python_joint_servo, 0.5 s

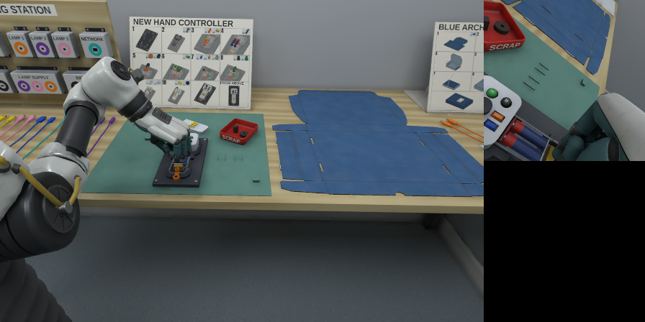R joints 1 10 98 -27 -102 94, 343 -393 51, 0 0 -100, -16 -99 0, 0, tips 22 44 81, 17 47 124, 6 44 75, -10 40 66, -22 39 60. Torso joints 413. Base. Camera -224 -463 458, 79 -12 -60, -14 -99 1
arm.servo_j([0.014, 0.172, 1.706, -0.477, -1.788, 1.635])
arm.gripper.move(0.000)
arm.move_thumb(0.022, 0.044, 0.081)
arm.move_index(0.017, 0.047, 0.124)
arm.move_middle(0.006, 0.044, 0.075)
arm.move_ring(-0.010, 0.040, 0.066)
arm.move_little(-0.022, 0.039, 0.060)
torso.move(0.413)
base.move(0.000, 0.000, 0.000)

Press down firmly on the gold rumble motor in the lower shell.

arm.servo_j([-0.009, 0.161, 1.652, -0.481, -1.721, 1.673])
arm.move_thumb(0.022, 0.044, 0.080)
arm.move_index(0.017, 0.048, 0.125)
arm.move_middle(0.006, 0.043, 0.075)
arm.move_ring(-0.010, 0.041, 0.066)
